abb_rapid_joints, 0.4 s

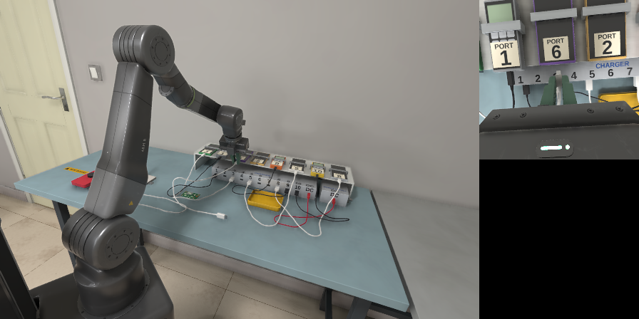R joints -26 31 84 4 43 -10, 594 205 109, 32 22 -92, 56 -83 0, 10. Torso joints 339. Base. Camera 44 -508 505, 57 72 -40, 80 -60 5
MoveAbsJ [-26.3,30.8,83.6,4.4,43.0,-10.2], vmax, fine, tool0;
g_MoveTo 9.8;
Set_torso [339.1];
Set_base [0.0,0.0,0.0];

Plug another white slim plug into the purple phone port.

MoveAbsJ [-26.5,32.4,81.3,4.5,43.1,-10.0], vmax, fine, tool0;
g_MoveTo 0.0;
Set_base [-0.1,-0.1,0.0];
